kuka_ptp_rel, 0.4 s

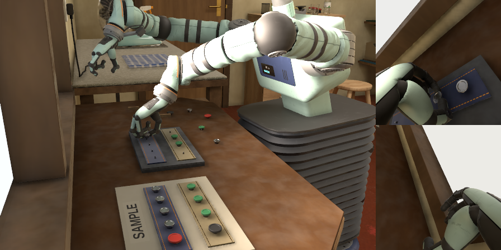R joints 100 58 -57 86 100 -84 52, 679 -136 164, 0 0 -100, 91 42 0, 34, tips 12 8 93, 13 71 94, 6 36 62. L joints 118 50 -102 100 82 -75 117, 630 92 30, 0 0 -100, -99 -13 0, 6, tips 15 -26 90, 15 -51 92, 5 -37 55. Torso joints 102. Base. Camera 926 990 406, -40 -85 -34, -91 42 0

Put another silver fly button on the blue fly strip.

R: GRIP(33.9)
L: PTP_REL {A1 -0.23, A2 -0.13, A3 -0.02, A4 -0.15, A5 -0.26, A6 0.12, A7 0.04}
L: GRIP(1.7)
